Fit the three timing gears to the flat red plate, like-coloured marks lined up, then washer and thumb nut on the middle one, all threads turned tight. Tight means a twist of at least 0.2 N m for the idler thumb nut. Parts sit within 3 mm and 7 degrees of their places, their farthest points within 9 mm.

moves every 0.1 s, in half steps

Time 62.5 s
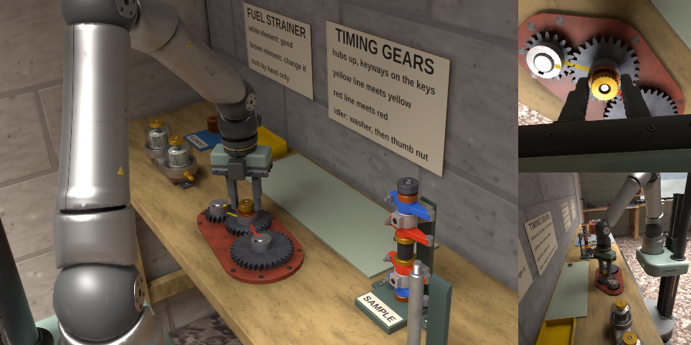C529 R481666514500600500596500474038e442548457

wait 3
R500500500500500500500
hold
hold
R500500500500474500500
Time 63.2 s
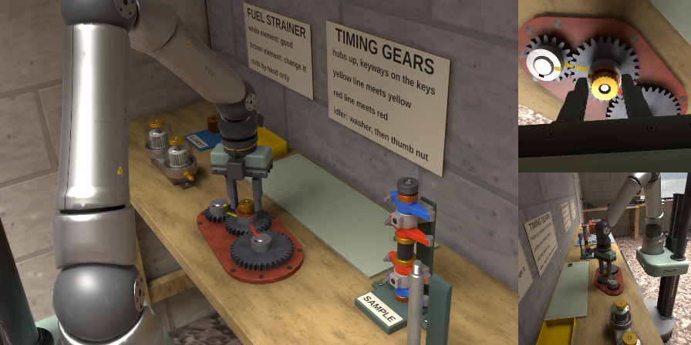C529 R481666514500600500596500472038e442549457

R500500500500444500500
R500500500500420500500
R500500500500404500500
R500500500500398500500
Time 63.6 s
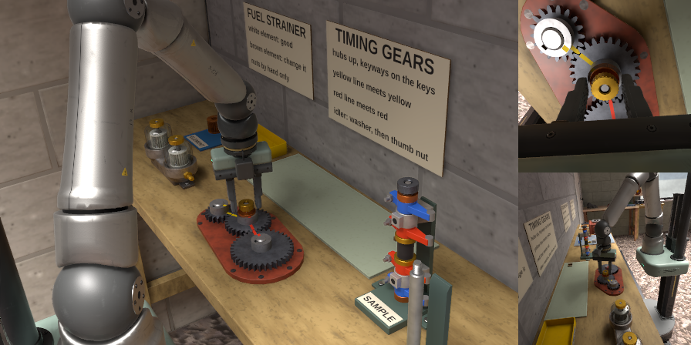C529 R481666514500600500596500528038e446548455

R500500500500398500500
R500500500500396500500
R500500500500396500500
R500500500500396500500
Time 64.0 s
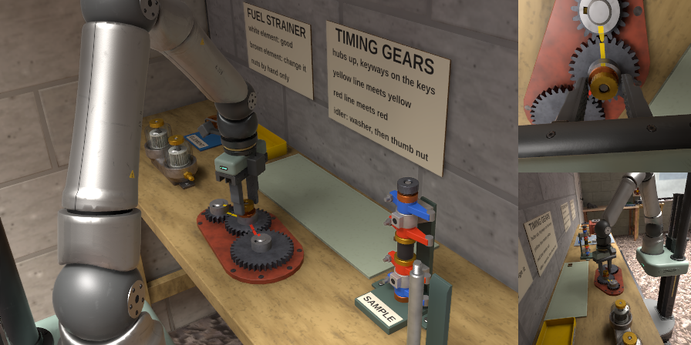C529 R481666514500600500547500588038e451547453

R500500500500396500500
R500500500500396500500
R500500500500396500500
R500500500500398500500
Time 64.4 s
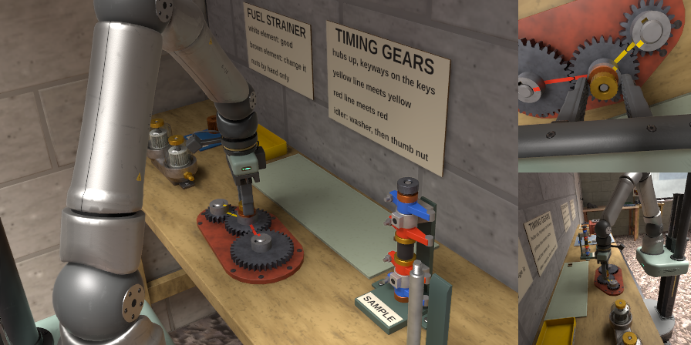C529 R481666515500600501470500595038e456547451

R500500500498398500500
R500500500498396500500
R500500500500396502500
R500500498500396502500
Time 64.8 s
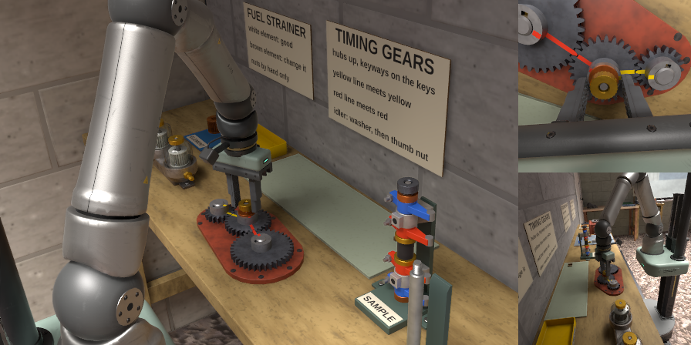C529 R480666515500600500416500554038e461548449

R500500500500396500500
R500502500500396500500
R500502500500396500500
R500500500500396500500
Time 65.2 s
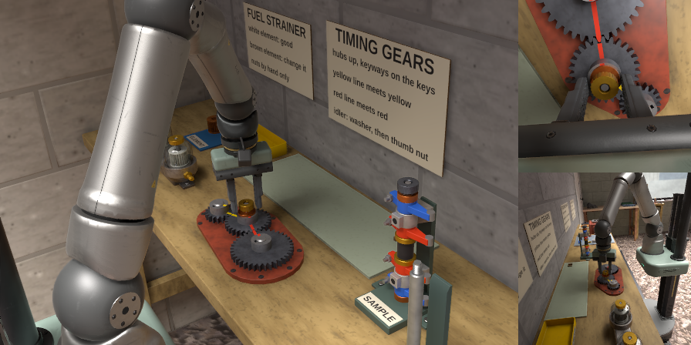C529 R481666514500600500402500478038e466548447

R500498500500396500500
R500500500500396500500
R500502500500398500500
R500500500500396500500
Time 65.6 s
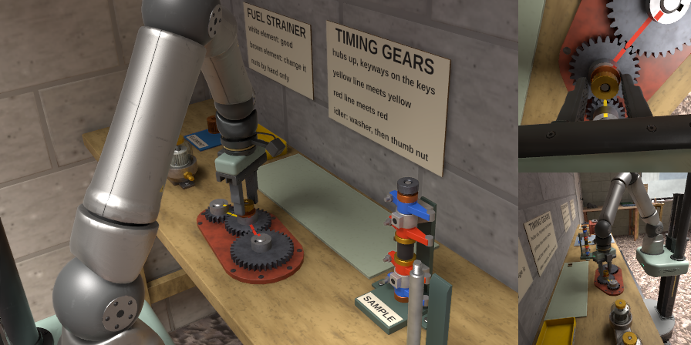C529 R480666514500600500448500415038e472550445

R500500500500396502500
R500500500500398502500
R500500500500396500500
R500500500500396500500
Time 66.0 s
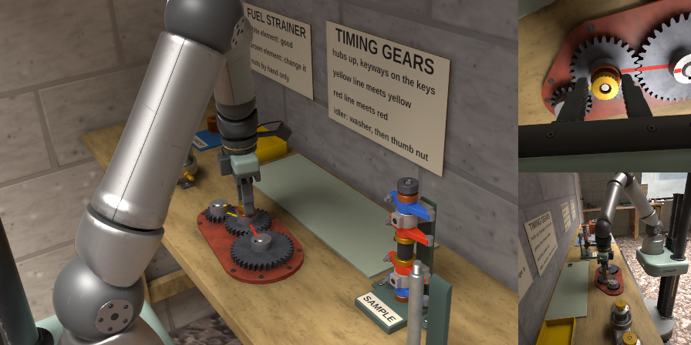C529 R481666514500600500524500403038e479552443

R500500500500398500500
R500500500500396500500
R500500500500398500500
R500502500500414502500
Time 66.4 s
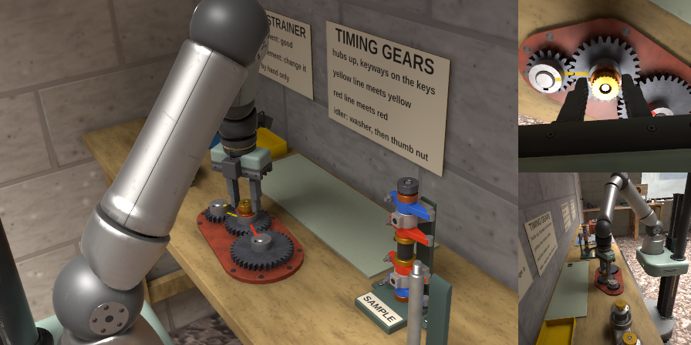C529 R481666514501600500590499457038e487556440

R500502500500434502500
R500500500500464500500
hold
hold
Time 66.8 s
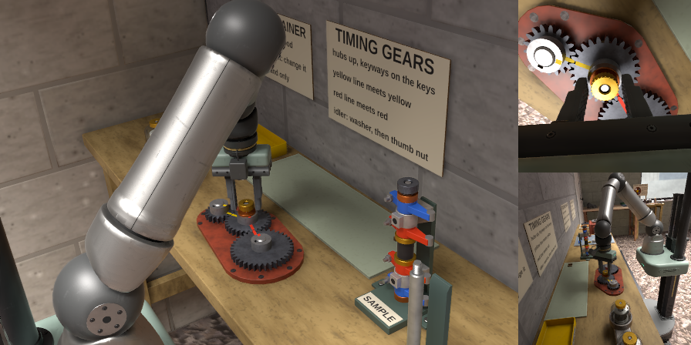C529 R481666514500600500599500487038e491558439

R500500500500500500462
hold
hold
hold
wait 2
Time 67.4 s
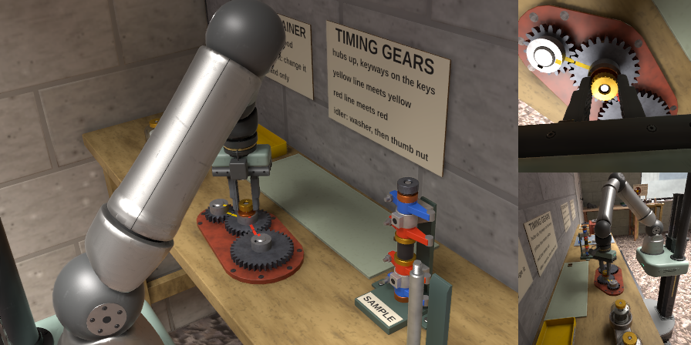C529 R481666514500600500599500487029e491558439

R500500500500526500500
R500500500500556500500
R500500500500580500500
R500500500500596500500
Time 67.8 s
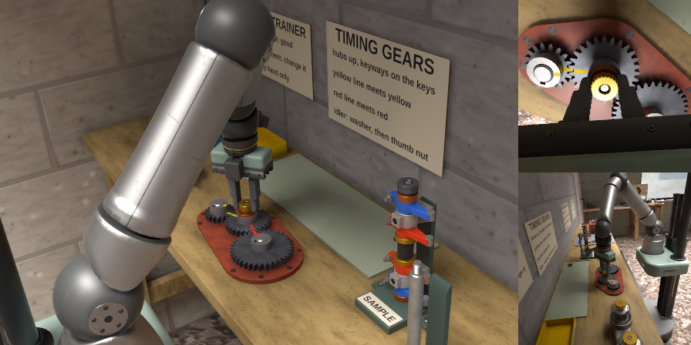C529 R481666514500600500587500452029e487556440

R498500500500602500500
R498500500500602500500
R498500500500604498500
R498500500500604498500
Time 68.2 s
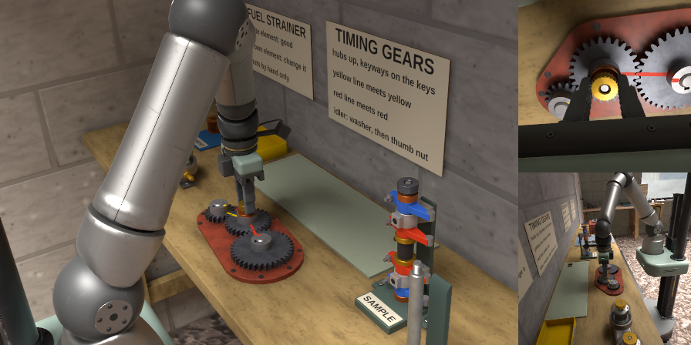C529 R481666514500600500527500404029e479552443

R498500500500604500500
R498500500500604500500
R498500502500602500500
R498500502500602500500
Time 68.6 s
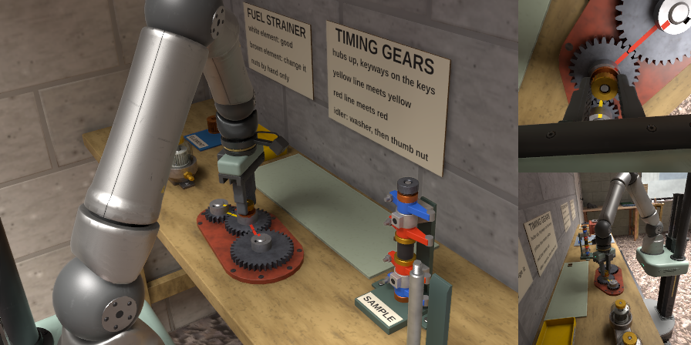C529 R481666514500600500450500413029e472550445

R498500502500604500500
R500500502500604500500
R500500502500602500500
R500500502500604500500
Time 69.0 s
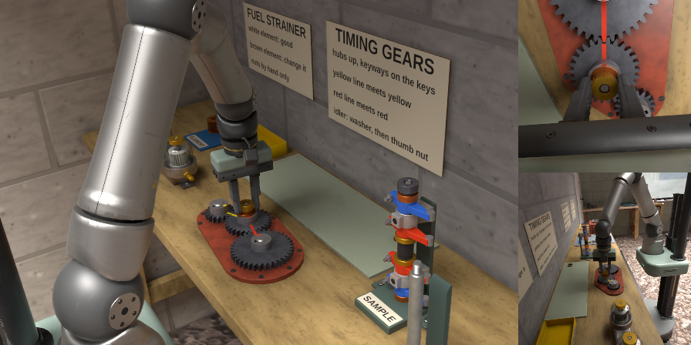C529 R481666514500600500403500474029e466548447

R500500502500604500500
R500500502500604500500
R500500502500604500500
R500500502500604500500
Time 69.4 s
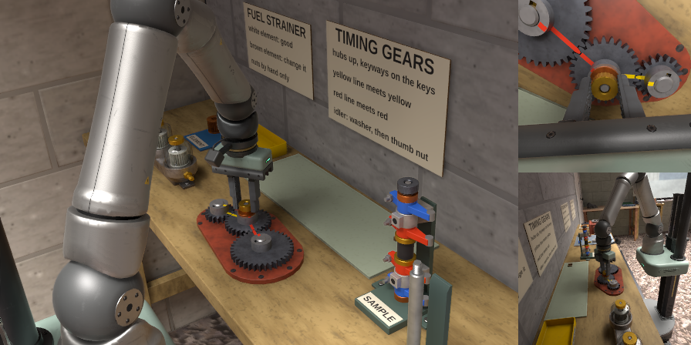C529 R480666514500600500414500551029e460548449

R500500502500604498500
R500500502500602498500
R500500502500602500500
R500500502500604500500
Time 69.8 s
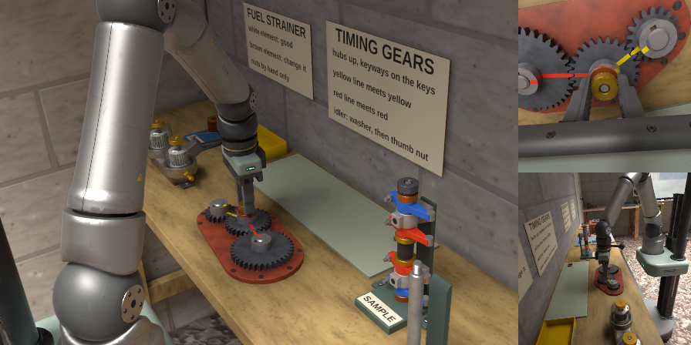C529 R480666514500600500476500597029e455547451

R500500502500604500500
R500500502500604500500
R500500500500604500500
R500500500500604498500
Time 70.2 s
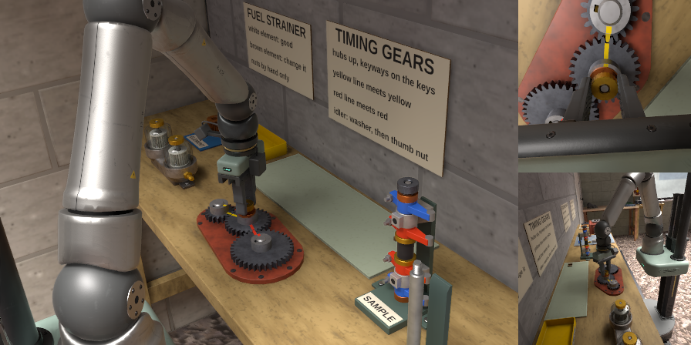C529 R480666514500600500553500585029e451548453

R500500500500604498500
R500500500500602500500
R500500500500602500500
R500500500500600500500
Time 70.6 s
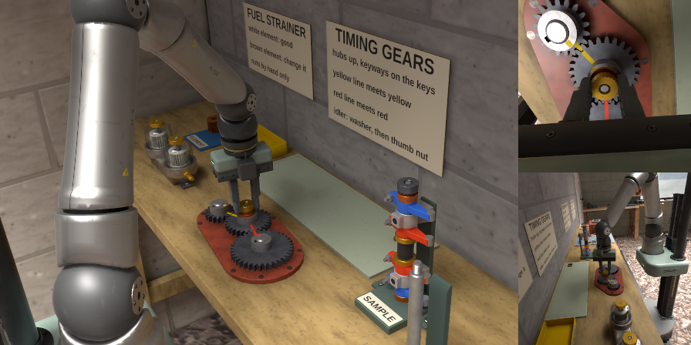C529 R481666514500600500598500522029e445548456

R500500500500586500500
R500500500500566500510
R500500500500538500500
hold
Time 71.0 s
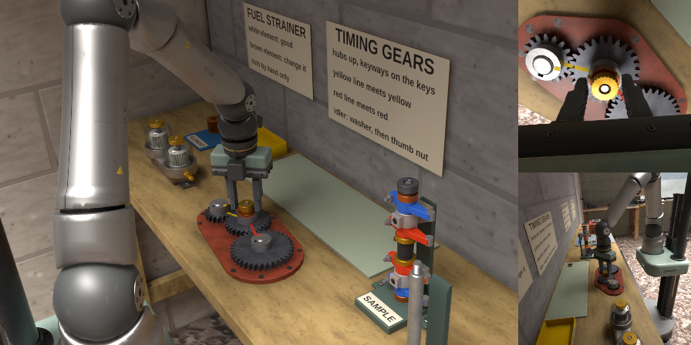C529 R481666514500600500596500472039e442549457

R500500500
hold
hold
R500500500500474500500
R500500500500444500500
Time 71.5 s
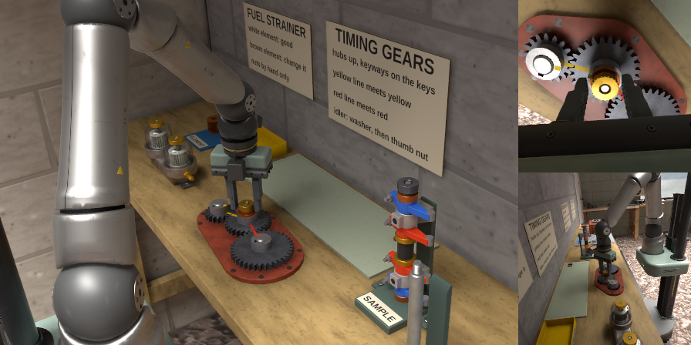C529 R480666514500600500598500479039e442549457

R500500500500422500500
R500500500500406500500
R500500500500400500500
R500500500500398500500
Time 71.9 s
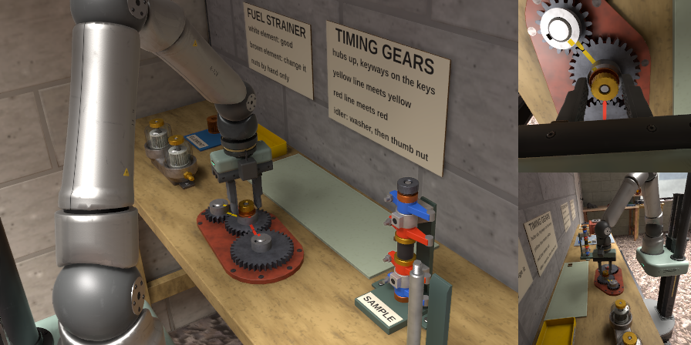C529 R480666514500600500589500545039e447548455

R500500500500396500500
R500500500500398500500
R500500500500398500500
R500500500500398500500
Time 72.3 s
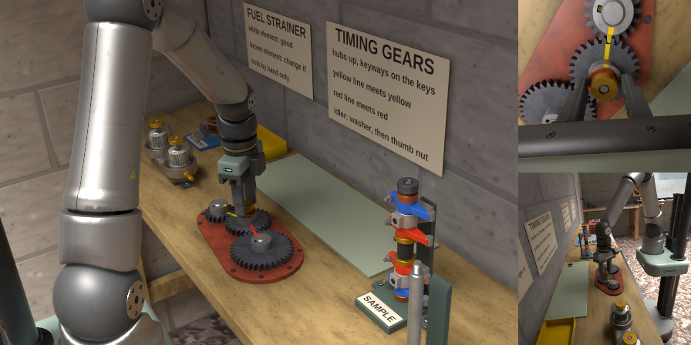C529 R480666515500600500531500595039e452547453

R500500500500398500500
R500500500500398500500
R500500500500398500500
R500500500498398500500
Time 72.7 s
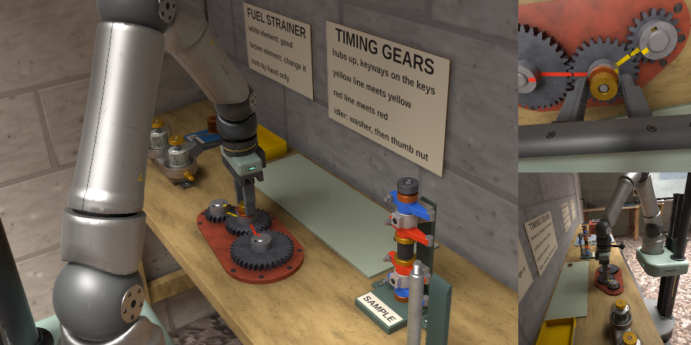C529 R480666515500600501455500589039e457547451

R500500500498398500500
R500500500500398502500
R500500498500398502500
R500500500500398500500
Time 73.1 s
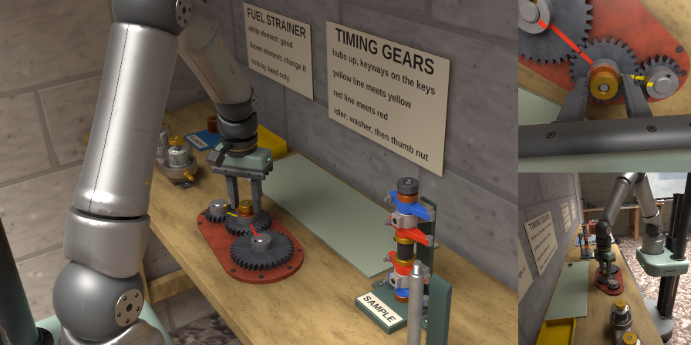C529 R480666514500600500405500531039e462548449

R500500500500398500500
R500500500500398500500
R502500500500398500500
R500500500500398500500
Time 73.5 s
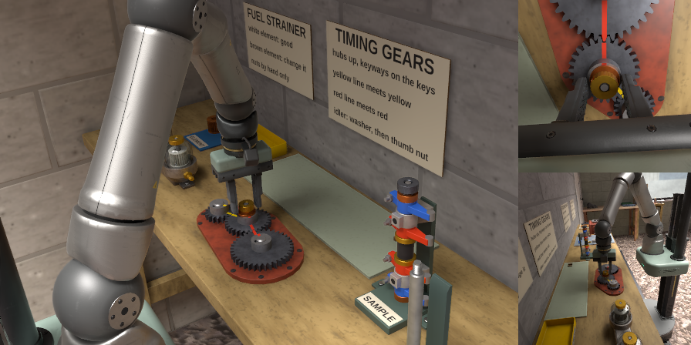C529 R480666514500600500411500455039e467549447

R500500500500398500500
R500502500500398500500
R500502500500398500500
R500500500500398500500
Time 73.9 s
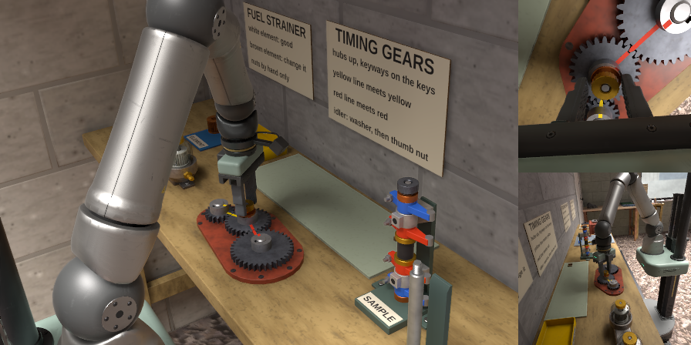C529 R481666515500600500468500405039e473550445

R500500498500398500500
R500500500500398502500
R500500500500398502500
R500500500500398500500
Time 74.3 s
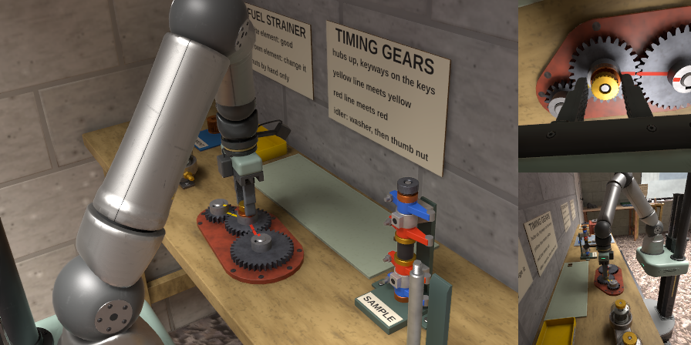C529 R481666514500600500545500411039e481553442

R500500500500398500500
R500500500500400500500
R500500500500416500500
R500500500500436500500
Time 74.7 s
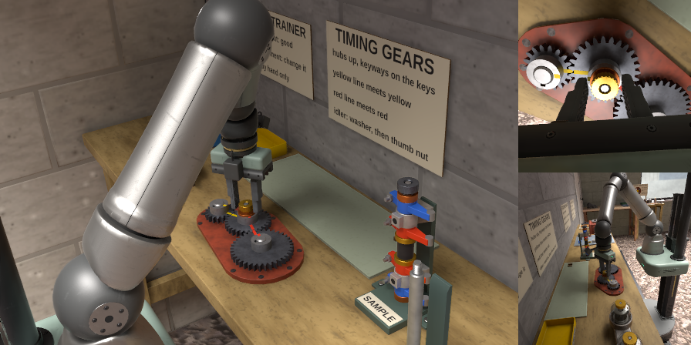C529 R480666514501600500593499463039e488556440

R500502500500464502500
hold
R500500500500500500500
R500500500500500500462
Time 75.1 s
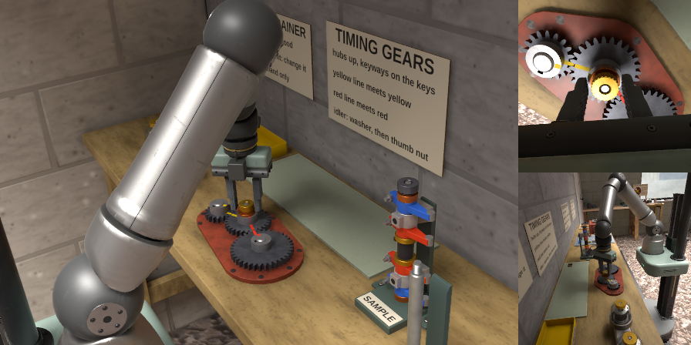C529 R480666514500600500598500479039e490558440

R500500500
hold
hold
hold
hold
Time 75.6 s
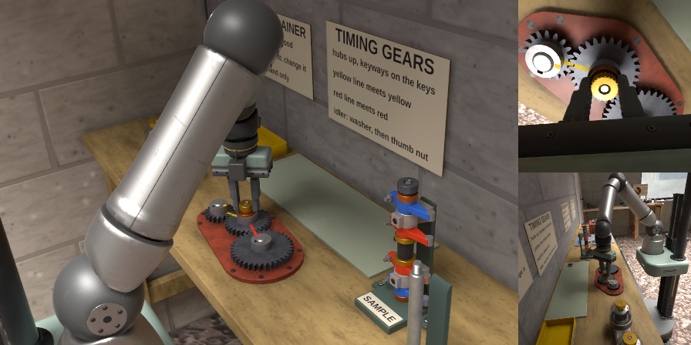C529 R481666514500600500598500479029e490558440

hold
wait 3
R500500500500526500500
R500500500500556500500
R500500500500580498500
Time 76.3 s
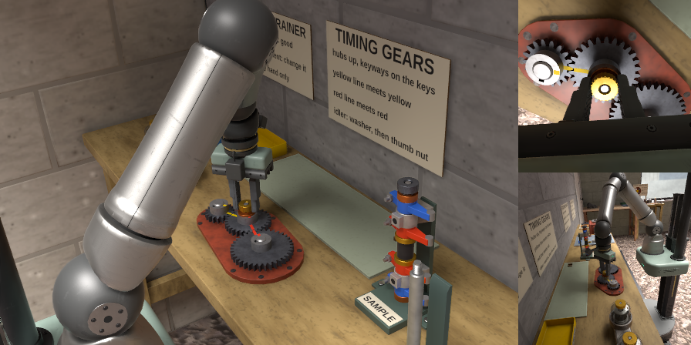C529 R481666514500600500591500459029e488557440

R500500500500596498500
R498500500500602500500
R498500500500604500500
R498500500500604500500
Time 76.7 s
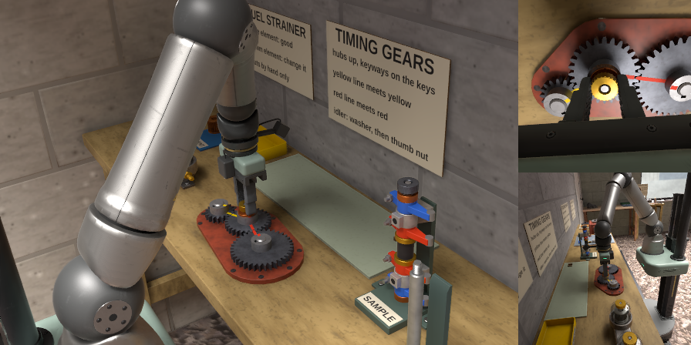C529 R481666514500600500537500407029e480552442

R498500500500604500500
R498500500498604500500
R498500500498604500500
R500500502500604500500
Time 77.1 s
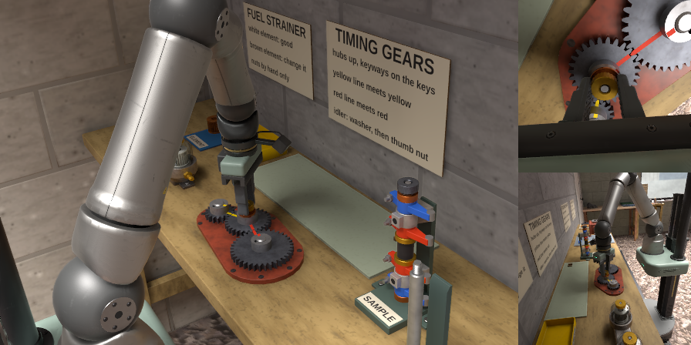C529 R481666514500600500469500405029e473550445

R500500502500604500500
R500500502500604500500
R500500502500600500500
R500500502500574500500
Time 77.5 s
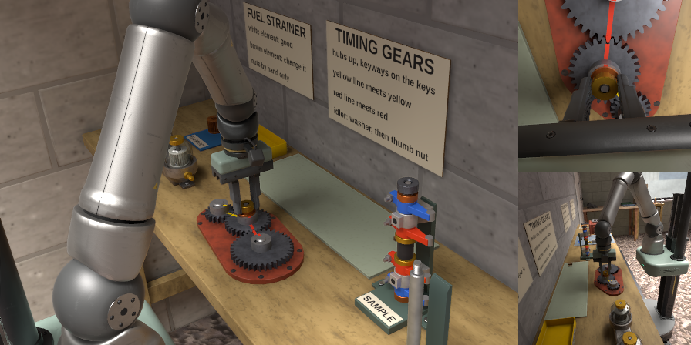C529 R481666514500600500407500464029e467549447

R500500502500548500500
R500500502500536500500
R500500502500534500500
R500500502500534500500
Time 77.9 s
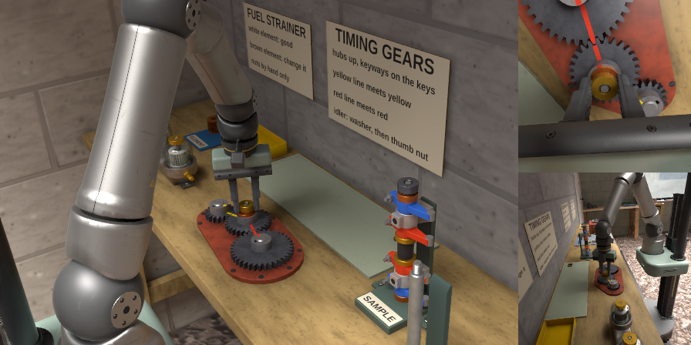C529 R481666514500600500400500495029e464548448

R500500502500538500500
R500500502500554500500
R500500502500570500500
R500500502500568500500
